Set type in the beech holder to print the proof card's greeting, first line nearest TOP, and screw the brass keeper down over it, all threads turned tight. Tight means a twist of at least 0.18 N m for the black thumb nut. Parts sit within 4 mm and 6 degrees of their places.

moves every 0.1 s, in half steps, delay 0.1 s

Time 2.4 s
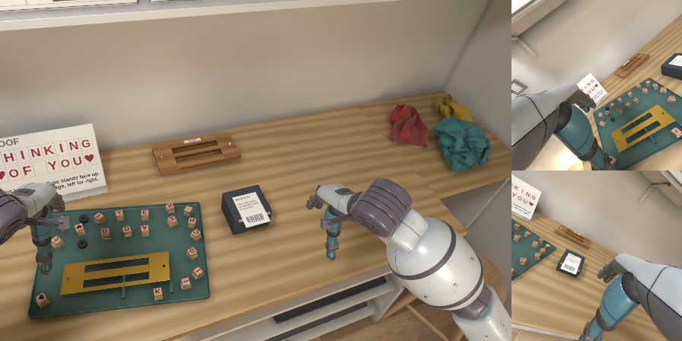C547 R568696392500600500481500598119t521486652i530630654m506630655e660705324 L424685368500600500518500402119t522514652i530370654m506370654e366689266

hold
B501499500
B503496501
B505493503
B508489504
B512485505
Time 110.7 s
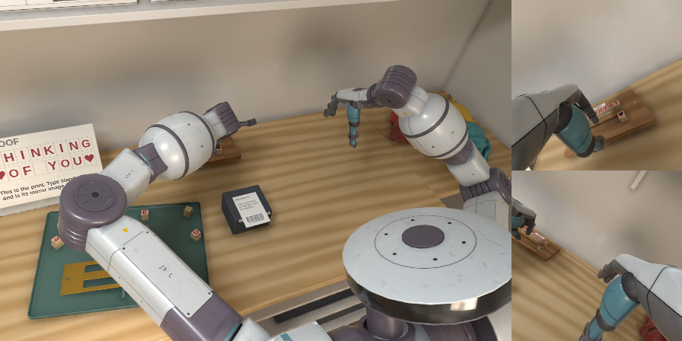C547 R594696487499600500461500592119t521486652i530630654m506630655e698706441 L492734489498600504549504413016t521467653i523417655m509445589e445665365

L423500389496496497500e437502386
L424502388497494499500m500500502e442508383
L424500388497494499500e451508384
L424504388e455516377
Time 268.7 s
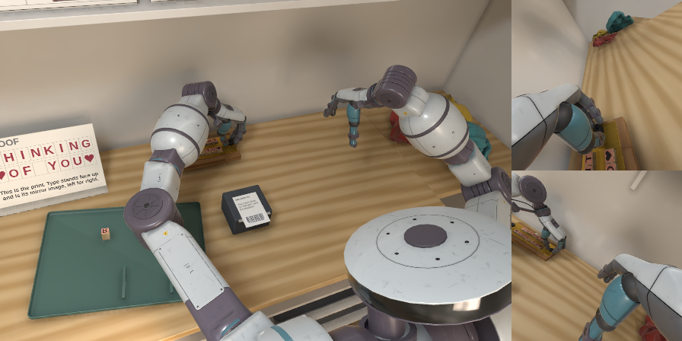C547 R594696487500600500461500592119t521486652i530630654m506630655e698705440 L513746516501600501417502445016t522460653i534424654m508423654e470701393

L499500503498548501500t500501500i500499500m500499500
L499500503498502501500
L498502501498462501500t499500500i500499500m500498500
L496502497500436500500t499500500i500498500m500498500
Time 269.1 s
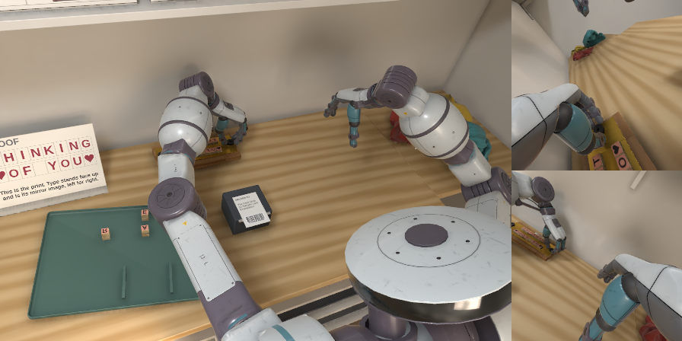C547 R594696487500600500461500592119t521486652i530630654m506630655e698705440 L513746517502600500408501462020t523462653i534423654m508422654e482699401

L501500497502426499500t499503500i500497500m500497500
L503500496502422499500i500497500e424494446
L504500498501426497500t500502500m500498500
L504500498502428499500
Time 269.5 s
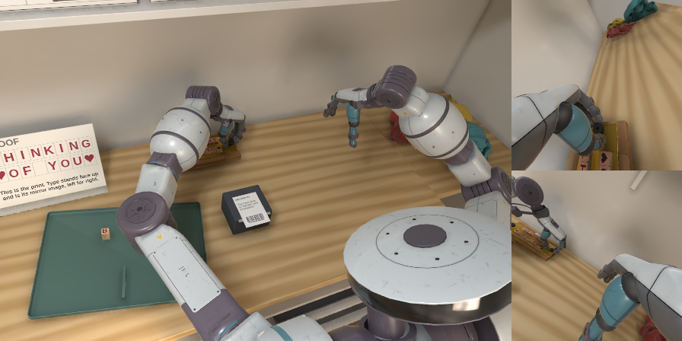C547 R594696487500600500461500592119t521486652i530630654m506630655e698705440 L513747516500600500439500421025t522465653i534419654m508419654e466701390

L502500499502428499500t500501500m500499500
L502500499502428499500i500499500
L500500500502426499500
L503500501501424502500
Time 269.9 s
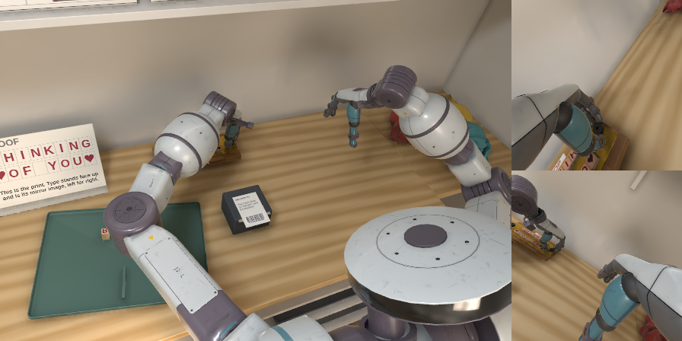C547 R594696487500600500461500592119t521486652i530630654m506630655e698705440 L513746516501600501486501401027t522465653i534418655m508418654e460697386

L504500503501418502500
L505500502501410502500t500501500
L504500503499400503500e566486552
L504500503499392503500
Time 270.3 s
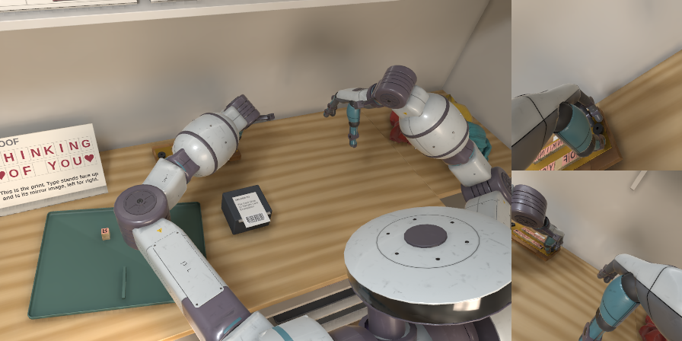C547 R594696487500600500461500592119t521486652i530630654m506630655e698705440 L514747516501600501545501410027t522466653i534418655m508418654e465695389

L503500505500384504500e609490571
L502502504498382505500
L504498503496392504500
L503498501497414504500m501499500e616498550
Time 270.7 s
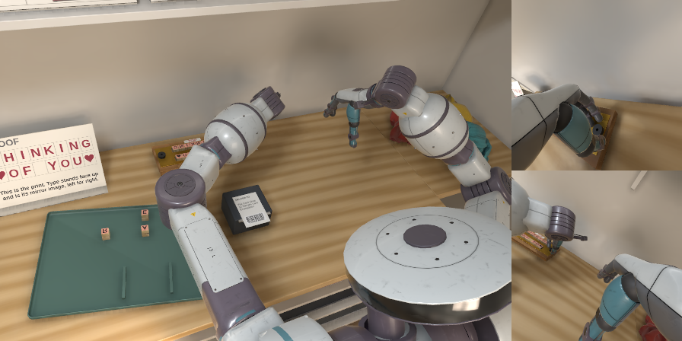C547 R594696487500600500461500592119t521486652i530630654m506630655e698705440 L514747517500600501596500470028t522466653i534418655m508418654e484693403

L502500499497442504500t500498500i500503500m501502500
L499500498497470504500t500496500i500505500m500504500
Li500505500
L500500500499498503500t500497500i500505500m500505500
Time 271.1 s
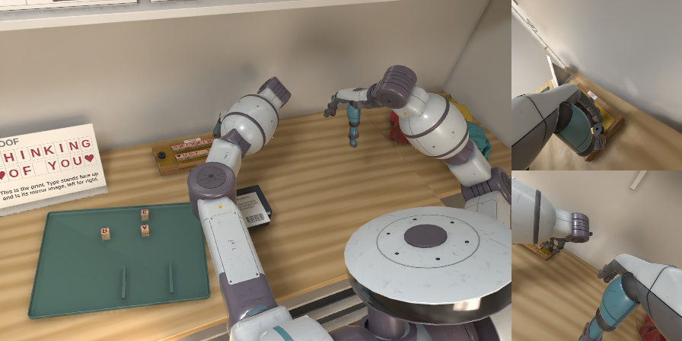C547 R594696487500600500461500592119t521486652i530630654m506630655e698705440 L514747517499600500600501506022t522464653i534421655m509421654e502693410

Lt500497500m500504500
hold
Lt500501500m500501500
Lt500498499i499503499m500502499
L500500500500502500500t500494498i499504498m500504498
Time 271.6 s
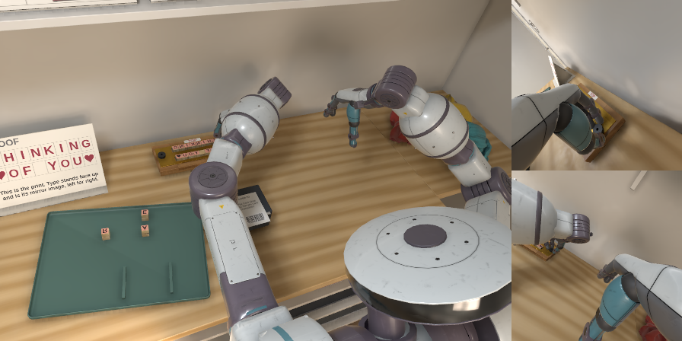C547 R594696487500600500461500592119t521486652i530630654m506630655e698705440 L514746517498600500600502506018t522462653i534424655m509423655e502693411

L502500499500520500500t500492498i499505498m500505498
L502500499500546500500t500494499i499504499m500504499
L499498498500578500500t500497500i500503500m500503499e396494458
L499500498499602498500
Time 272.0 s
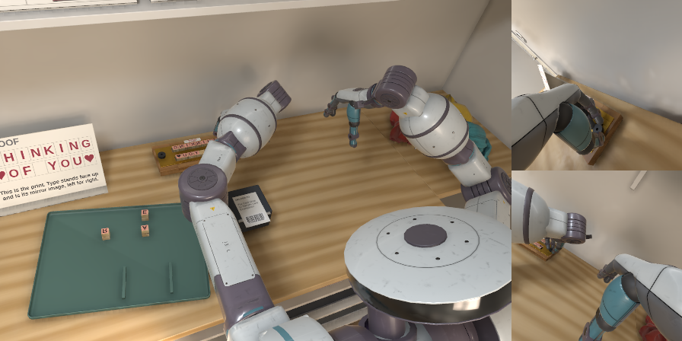C547 R594696487499600500461500592119t521486652i530630654m506630655e698705440 L514747517498600500599502484016t522460652i534425654m509424655e496694408

L498500496501614497500t500495499i499504499m500504498e370496431
L498500496500616496500t500494498
L498500496500610496500t500493498e402506433
L497500499500602496500t500494498e424498442
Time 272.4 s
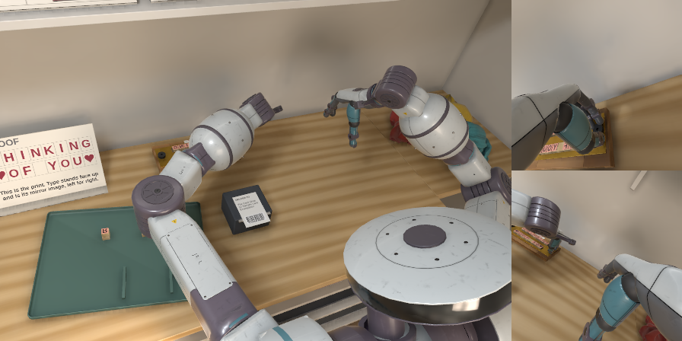C547 R594696487499600500461500592119t521486652i530630654m506630655e698705440 L514746516498600500557501418015t522460653i533425655m509424654e473693396

L497500499500594496500
L497500499502582495500e462510468
L496500500502576495500
L496500500501572497500
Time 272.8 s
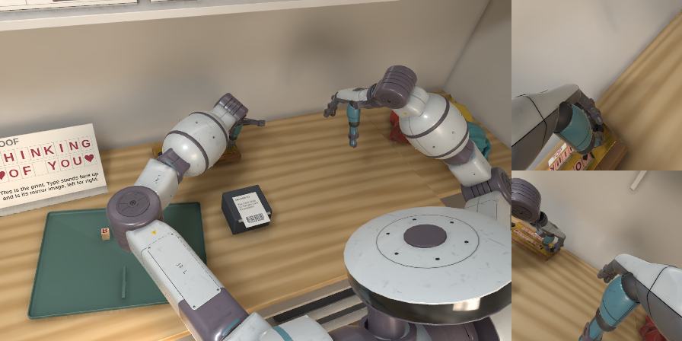C547 R594696487500600500461500592119t521486652i530630654m506630655e698705440 L514746516499600501496501400015t522460652i533425655m509424654e461693387

L496500502499572498500
L496500502498570496500
L496500502498570496500t499495499
L496500502499574498500e545518533
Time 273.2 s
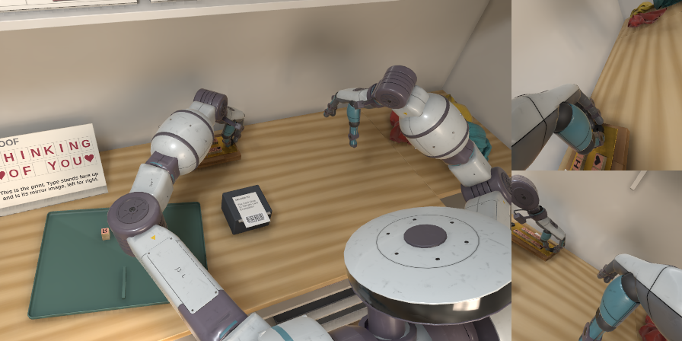C547 R594696487500600500461500592119t521486652i530630654m506630655e698705440 L513746516500600501447501415015t522460652i533425655m509424654e462698387

L498500501499576498500
L496500502497576499500t499496499i500504499m500503499
L497502504497570499500t500499500i500501500m500501500
L499500503498556501500t500501500i499500500m500499500
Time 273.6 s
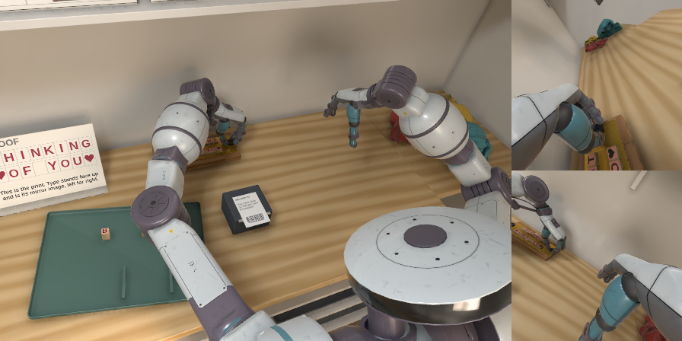C547 R594696487500600500461500592119t521486652i530630654m506630655e698705440 L513746516502600501411502454015t522460653i534425655m509424654e473701395

L498500501498512501500i499499500
L500502500496468502500t499501500m500498500e457502472
L496502497498438501500t499500500i500499500
L498500496500426500500t500503500i500497500m500497500
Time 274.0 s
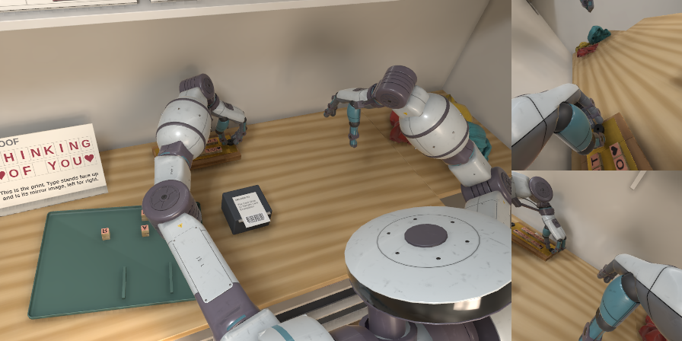C547 R594696487500600500461500592119t521486652i530630654m506630655e698705440 L513746517501600500411501455019t522462653i533423655m509423654e479700399

L501502497501422497500t500504500i500496500m500496500
L502500499501424497500t500502500i500496499e439482454
L502500499502426499500
L502500499502428499500i500498500m500499500e471480477
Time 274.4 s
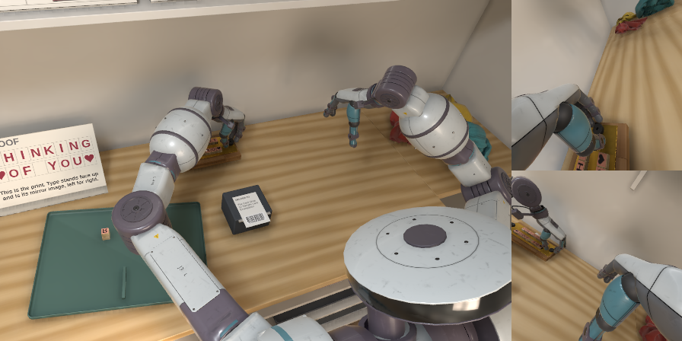C547 R594696487500600500461500592119t521486652i530630654m506630655e698705440 L513746516501600500447500415026t522465653i533419655m509419654e464699389

L503500501502428499500t500501500
L501500502502428499500
L503500501503426501500t499502500
L503500501501422502500
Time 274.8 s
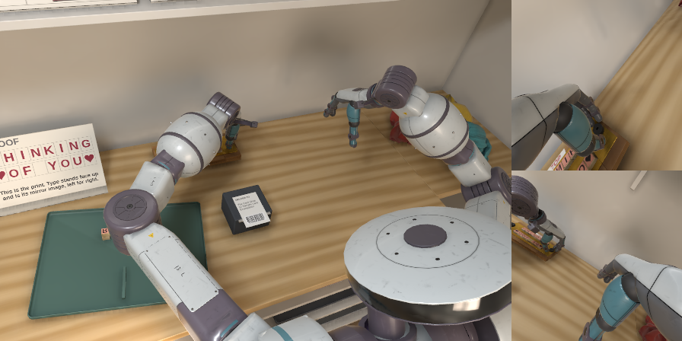C547 R594696487500600500461500592119t521486652i530630654m506630655e698705440 L513747516501600501495501400027t522465653i533417655m509418654e460695386

L504500503501414502500e539480534
L502500504501406502500
L503500505499396503500e578484558
L503500505499386503500
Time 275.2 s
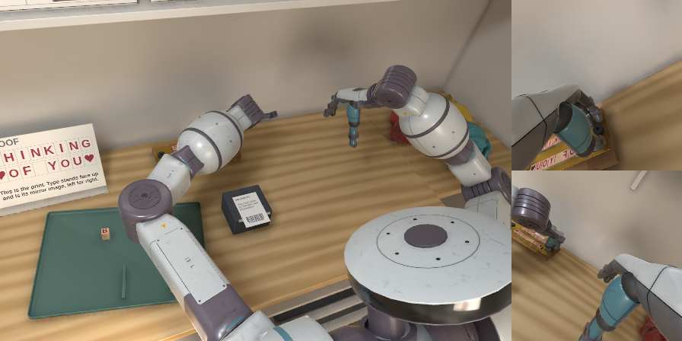C547 R594696487500600500461500592119t521486652i530630654m506630655e698705440 L514747516501600502554501416029t521466653i533417655m509418654e466692391

L503498505500382504500e621494574
L504500503498386505500
L503498501497404504500
L502500499497430504500t500499500i500502500m500501500
